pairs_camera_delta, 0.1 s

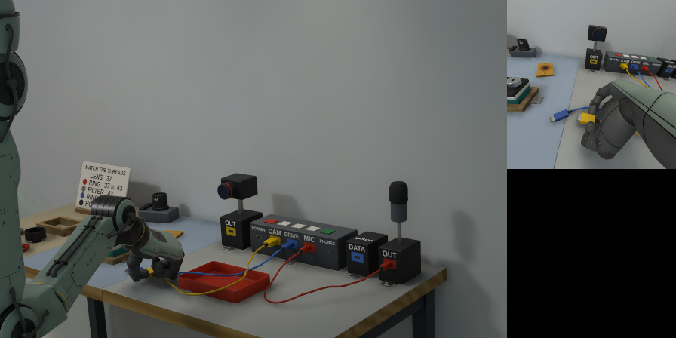R -221 237 1852, -19 79 58, 85 -17 50, 5, tips 23 38 128, 29 71 131, 8 53 81, -13 48 73. Base. Camera 649, -6 -97 -23

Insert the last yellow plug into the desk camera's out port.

position x=-2 y=-33 z=-6 rotation rx=+0.2 ry=+3.7 rz=+0.8 grip=-5 thumb thumb_x=+1 thumb_y=+15 thumb_z=-6 index index_x=-2 index_y=-14 index_z=-8 middle middle_x=+0 middle_y=+0 middle_z=-3 ring ring_x=+0 ring_y=+1 ring_z=-3 | base forward=+0 left=+0 turn_left=+0.0
